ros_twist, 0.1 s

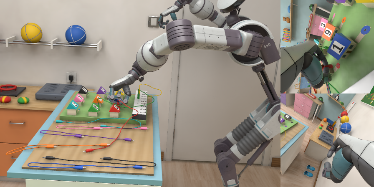R 523 -457 401, -1 1 -100, 100 0 -1, 8, tips 24 38 133, 27 78 136, 8 54 93. L 732 313 77, -4 60 -80, -100 -7 0, 0, tips 24 -44 133, 27 -70 135, 9 -55 81. Base. Camera 457 2134 688, 8 -96 -28, -99 -10 5

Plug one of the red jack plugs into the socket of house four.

right_twist: {linear: {x: 0.000, y: 0.000, z: 0.000}, angular: {x: 0.00, y: 0.00, z: 0.00}}
right_gripper: {position: 0.008}
right_thumb: {thumb_x: 0.000, thumb_y: 0.000, thumb_z: 0.000}
right_index: {index_x: 0.000, index_y: 0.000, index_z: 0.000}
right_middle: {middle_x: 0.000, middle_y: 0.000, middle_z: 0.000}
left_twist: {linear: {x: 0.005, y: 0.015, z: -0.026}, angular: {x: 0.00, y: 0.00, z: 0.00}}
left_gripper: {position: 0.000}
left_thumb: {thumb_x: 0.000, thumb_y: 0.000, thumb_z: 0.000}
left_index: {index_x: 0.000, index_y: 0.000, index_z: 0.000}
left_middle: {middle_x: 0.000, middle_y: 0.000, middle_z: 0.000}
cmd_vel: {linear: {x: 0.000, y: 0.000}, angular: {z: 0.00}}
